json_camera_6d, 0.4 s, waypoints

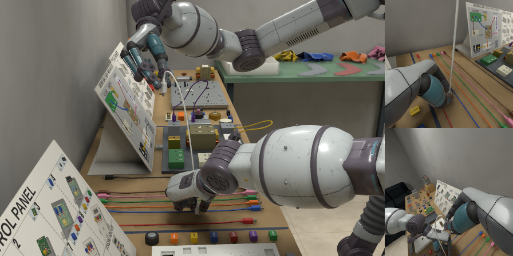R -74 -108 1028, 49 84 -25, -74 23 -64, 0, tips 21 46 154, 24 73 156, 9 55 83. L 11 191 1094, 23 59 77, 96 0 -28, 0, tips 21 -44 153, 25 -70 155, 8 -54 84. Base. Camera 582, 0 -94 -34
{"right": {"position": [-0.074, -0.108, 1.028], "rotation": [0.471, -0.497, -0.729, -0.735, 0.235, -0.636], "gripper": 0.000, "thumb": [0.021, 0.046, 0.154], "index": [0.024, 0.073, 0.156], "middle": [0.009, 0.055, 0.083]}, "left": {"position": [0.011, 0.191, 1.094], "rotation": [0.165, -0.806, 0.568, 0.959, -0.003, -0.283], "gripper": 0.000, "thumb": [0.021, -0.044, 0.153], "index": [0.025, -0.070, 0.155], "middle": [0.008, -0.054, 0.084]}, "base": [0.000, 0.000, 0.000]}

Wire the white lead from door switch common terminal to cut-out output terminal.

{"right": {"position": [-0.051, -0.106, 1.036], "rotation": [0.473, -0.497, -0.728, -0.736, 0.232, -0.637], "gripper": 0.000, "thumb": [0.022, 0.053, 0.152], "index": [0.025, 0.066, 0.154], "middle": [0.009, 0.055, 0.082]}, "left": {"position": [0.013, 0.134, 1.080], "rotation": [0.162, -0.806, 0.569, 0.960, -0.004, -0.279], "gripper": 0.000, "thumb": [0.023, -0.059, 0.148], "index": [0.027, -0.054, 0.149], "middle": [0.008, -0.055, 0.079]}, "base": [0.000, -0.001, -0.001]}
